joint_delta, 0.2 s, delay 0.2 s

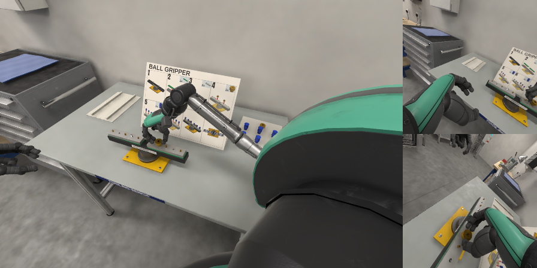R joints 19 33 -9 104 50 -79 -19, 492 -232 115, -1 0 -100, 80 60 -1, 26, tips 16 27 123, 23 68 125, 6 67 123, -10 40 62, -21 40 56. L joints 35 13 -6 78 61 -73 12, 587 93 183, -15 -75 -64, -98 20 0, 40, tips 15 -19 124, 24 -75 125, 7 -74 125, -10 -40 66, -22 -39 59. Torso joints 366. Base. Head -42 43. Camera 72 -56 568, 53 -49 -70, -67 -74 2

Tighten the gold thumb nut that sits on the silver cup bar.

R526512492457586483373508t499495501i501503501m500504502r500500504l500499504 L500500500501500500500501t500500500i500500500m500500500r500500500l500500500 B500500500 E501500
